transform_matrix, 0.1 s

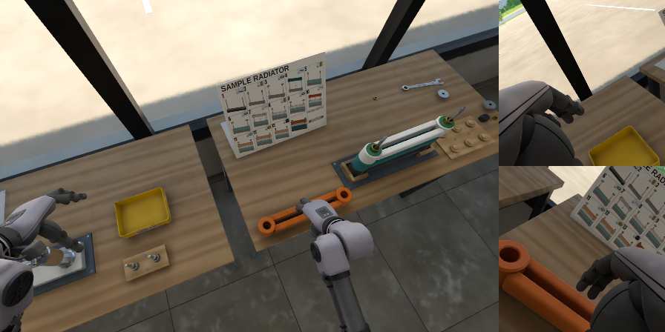R 335 -248 98, 0 0 -100, 100 9 0, 68, tips 15 5 124, 24 88 125, 5 88 125, -11 40 66, -27 38 59. L 450 311 336, 0 -20 -98, -100 0 0, 96, tips 15 12 123, 26 -105 124, 5 -106 125, -16 -106 122, -40 -102 103. Base. Head -17 64. Camera 219 -18 874, 42 -13 -90, -30 -96 0
right matrix: -0.093 0.996 0.003 0.335 0.996 0.093 0.001 -0.248 0.000 0.003 -1.000 0.098; gripper: 0.068; thumb: 0.015 0.005 0.124; index: 0.024 0.088 0.125; middle: 0.005 0.088 0.125; ring: -0.011 0.040 0.066; little: -0.027 0.038 0.059
left matrix: 0.001 -1.000 0.002 0.450 -0.980 -0.001 -0.197 0.311 0.197 -0.001 -0.980 0.336; gripper: 0.096; thumb: 0.015 0.012 0.123; index: 0.026 -0.105 0.124; middle: 0.005 -0.106 0.125; ring: -0.016 -0.106 0.122; little: -0.040 -0.102 0.103
base: 0.000 0.000 0.000
head: -0.300 1.120

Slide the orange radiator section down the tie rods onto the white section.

right matrix: -0.093 0.996 0.003 0.349 0.996 0.093 0.001 -0.257 0.000 0.003 -1.000 0.092; index: 0.024 0.089 0.125; ring: -0.011 0.040 0.065
head: -0.298 1.120
